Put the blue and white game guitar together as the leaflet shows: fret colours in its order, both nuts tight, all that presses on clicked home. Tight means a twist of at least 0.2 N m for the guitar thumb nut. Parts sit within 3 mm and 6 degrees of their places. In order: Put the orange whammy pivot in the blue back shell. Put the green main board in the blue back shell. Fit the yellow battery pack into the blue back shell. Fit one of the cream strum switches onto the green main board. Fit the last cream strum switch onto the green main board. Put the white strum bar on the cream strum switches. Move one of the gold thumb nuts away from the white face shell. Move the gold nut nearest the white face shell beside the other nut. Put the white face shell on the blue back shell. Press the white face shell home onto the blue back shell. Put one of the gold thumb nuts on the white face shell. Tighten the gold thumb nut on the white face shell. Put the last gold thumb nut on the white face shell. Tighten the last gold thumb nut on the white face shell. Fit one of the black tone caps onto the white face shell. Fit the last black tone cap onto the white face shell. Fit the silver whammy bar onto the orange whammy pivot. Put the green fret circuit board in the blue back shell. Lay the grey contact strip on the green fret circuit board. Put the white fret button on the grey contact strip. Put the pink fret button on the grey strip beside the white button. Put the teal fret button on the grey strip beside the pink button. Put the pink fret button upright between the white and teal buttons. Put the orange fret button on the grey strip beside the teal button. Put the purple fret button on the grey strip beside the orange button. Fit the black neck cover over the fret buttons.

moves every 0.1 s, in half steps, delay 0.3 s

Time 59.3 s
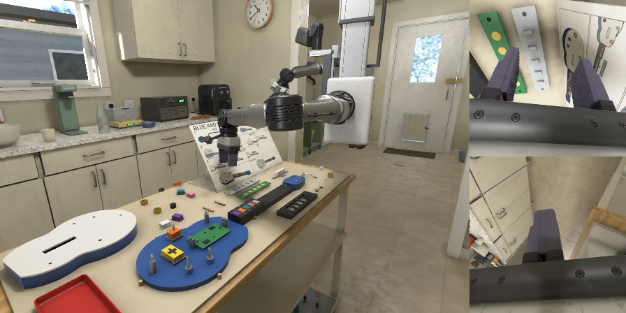C515 R562527684453585523577552463000e664478686 L494577501494600492449503586061e532520433

L578502571503508495500
L578500571502506496500
L573500568504506497500
L561500556504506497500
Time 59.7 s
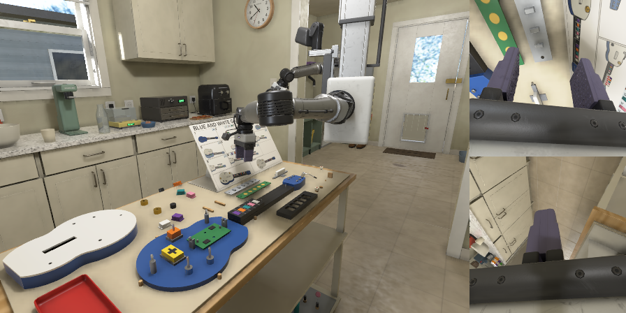C515 R562527684453585523577552463000e664478686 L513577518495600495456503590061e525516441

L544500538502504496500e474488543
L523500521
L509500509501502498500
hold
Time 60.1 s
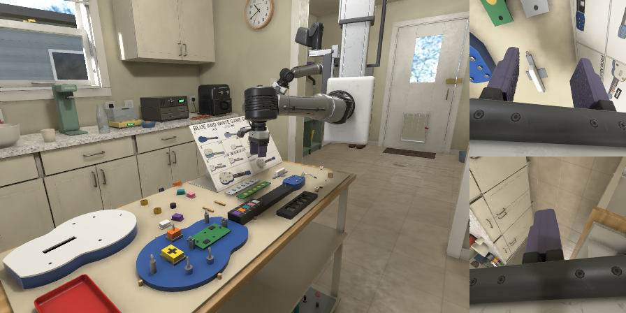C515 R562527685453585523577552463000e664478686 L526577530496600496459502591061e517514453

hold
hold
B498501503
B493502514
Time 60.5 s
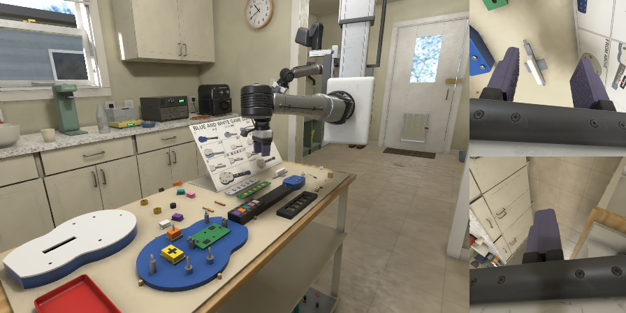C515 R562527684453585523577552463000e664478686 L528577531497600497460502592061e516513454

B487503528
B480505542
L502500496 B474508553
B470511563
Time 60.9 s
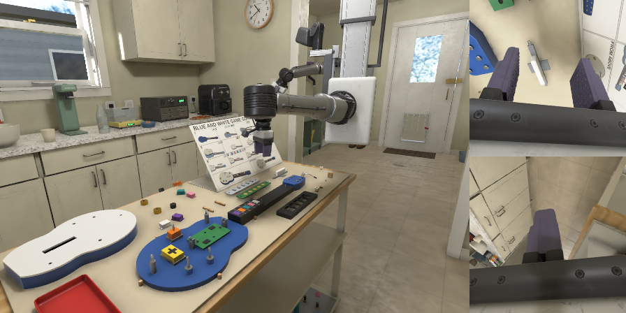C515 R557527678451585520579552467000e660478685 L532577523498600497455502589061e522513447

B468513569
B467515571
B468517571
B471517568
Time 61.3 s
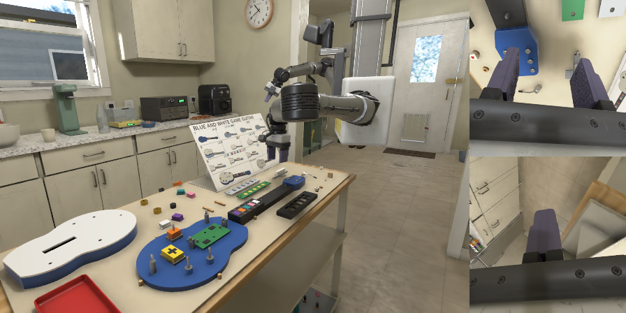C515 R545527655449585511583552481000e644478679 L547577498498600496440502580061e553513420

B474517562
B479516552
B485513540
B491508526
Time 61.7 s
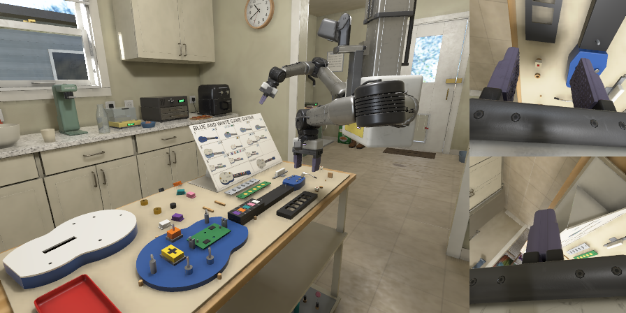C515 R535528622448585501585552499000e627478666 L569577469499600496425502566061e591513394

B496504512
hold
hold
hold
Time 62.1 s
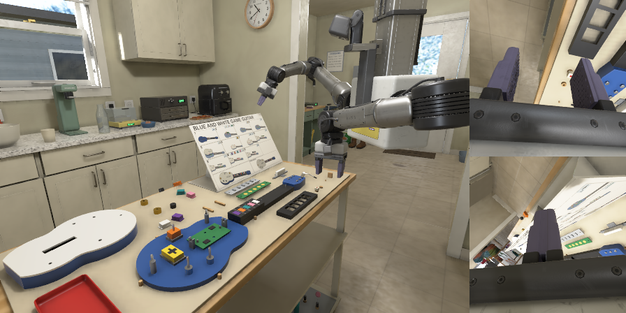C515 R532528607448585496585552506000e620478659 L579577457499600496420502559061e607513385

hold
hold
hold
L498510521500502500500
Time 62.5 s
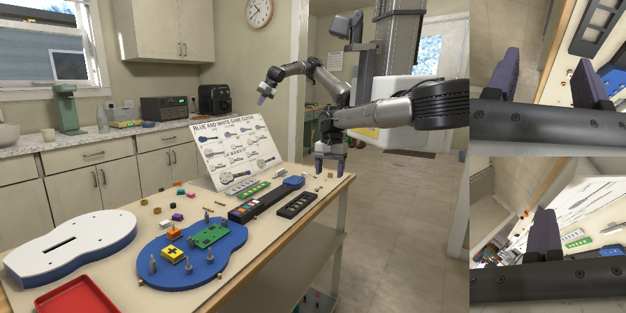C515 R532527607448585496585552506000e620478659 L579577458499600496420502559061e607513385

L496520547503504499500
L494530573503504499500
L492538586503506499500
L493538589504506500500e416516574
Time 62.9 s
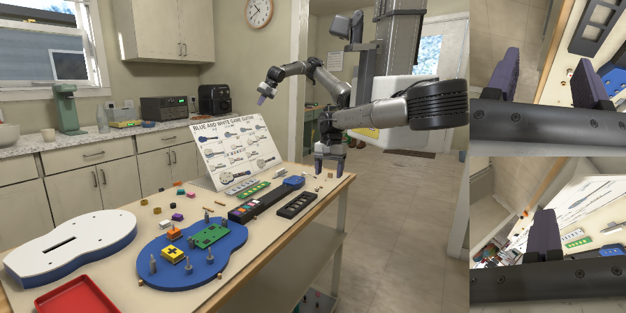C515 R532527607448585496585552506000e620478659 L578580465500600497421502561061e602514388

L494534582504506500500e426514575
L496526561e449516553
L497516537e471512530
L501506516
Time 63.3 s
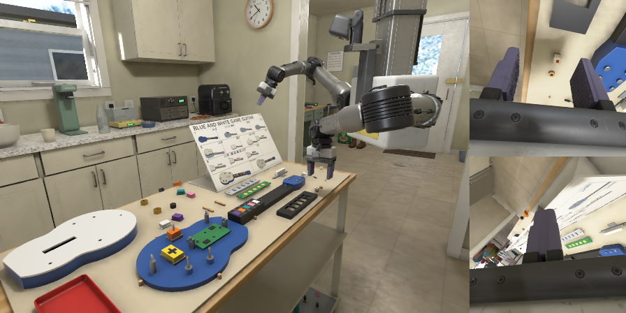C515 R532527607448585496585552506000e620478659 L577588483500600499424501565061e583517404

L501502503
hold
hold
L501506503502502501467
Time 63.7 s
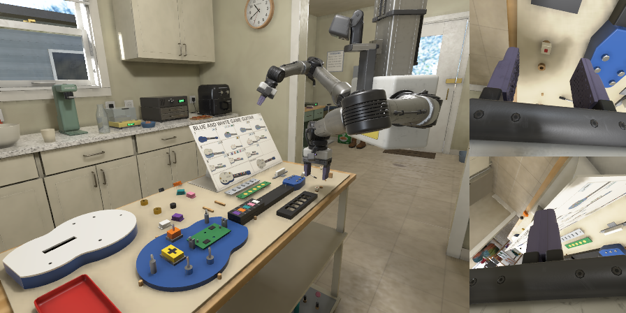C515 R532527607448585496585552506000e620478659 L577589486500600499424501564061e579519409

L504514504
L506524505500500500500
L507530508
L507532508500498500500
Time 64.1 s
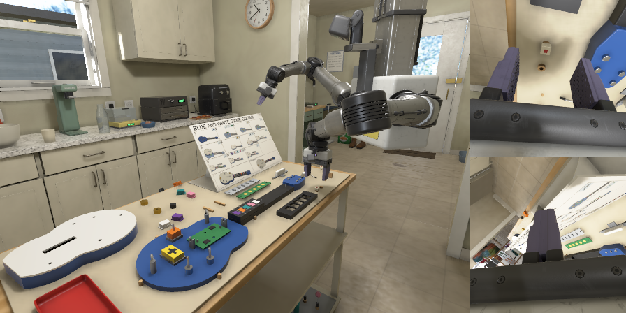C515 R532527607448585496585552506000e620478659 L577592487500600500424500565051e579520409

L506534505
L504534504
L501530503
L500522500
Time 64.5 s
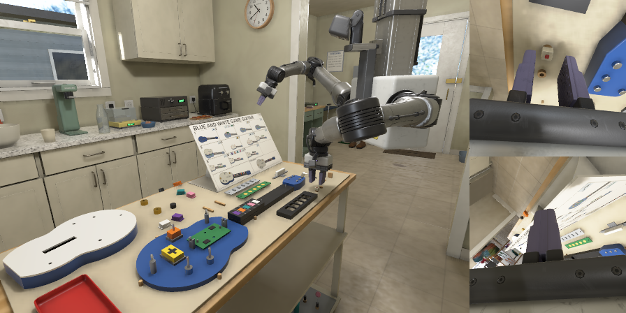C515 R532527607448585496585552506000e620478659 L579598488500600500423500564028e577525411

L500514500
L500508500
L500502500
hold
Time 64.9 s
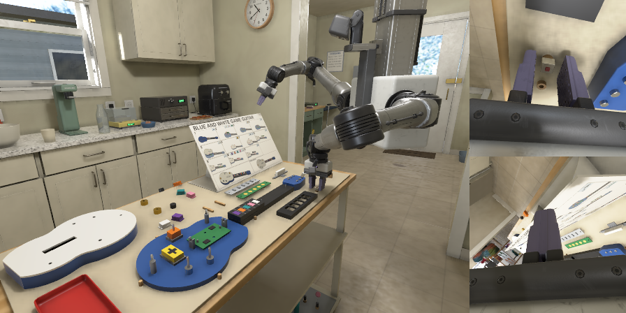C515 R532527607448585496585552506000e620478659 L579603488500600500423500564028e577529412

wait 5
L498500499500500500472
hold
hold
hold
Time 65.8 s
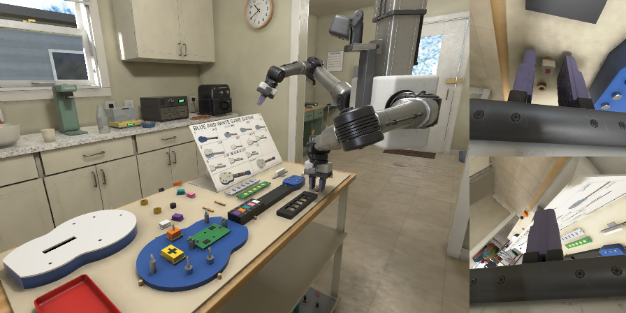C515 R532527607448585496585552506000e620478659 L579603488500600500423500564028e577529412

hold
hold
hold
hold
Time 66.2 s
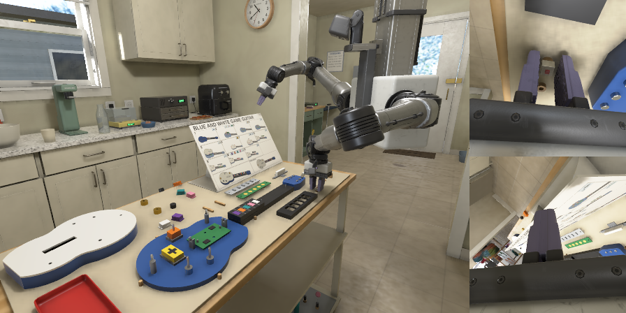C515 R532527607448585496585552506000e620478659 L579603488500600500423500564013e577529412

L502494501
L502484501
L496466494500498500500
L494444481501496498500
L487440455500496500500
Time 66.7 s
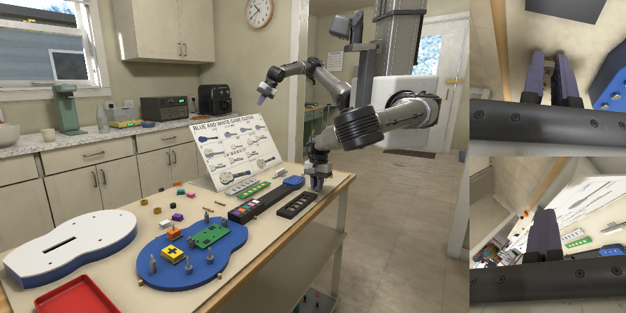C515 R532527607448585496585552506000e620478659 L579602488500600500423500564013e577528411

L479452427500494500500e560460434
L475474409500494500500e576472422
L472490401500494500500
L470500400498492499500
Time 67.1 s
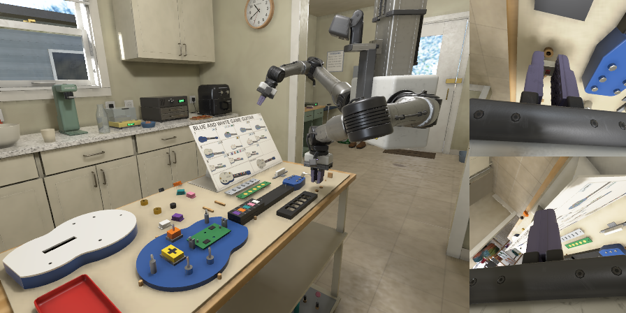C515 R532527607448585496585552506000e620478659 L576590479500600500421499561013e585520401

L470504400498492499500
L470502400500494500500
L470502400500494500500
L470502400499494502500
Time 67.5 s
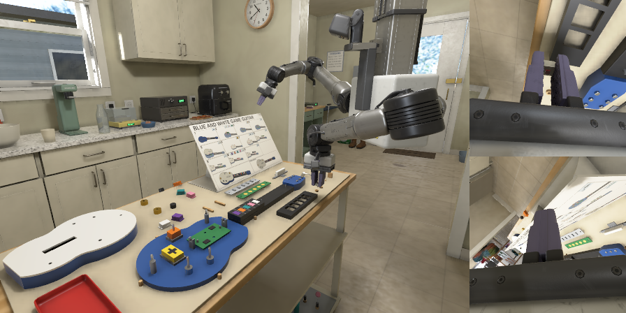C515 R532528607448585496585552506000e620478660 L569589457500600500418500557013e603519387

L470504400499492502500
L470504400498492499500
L470502400498494499500e539500486
L469502401499494502500e532498489
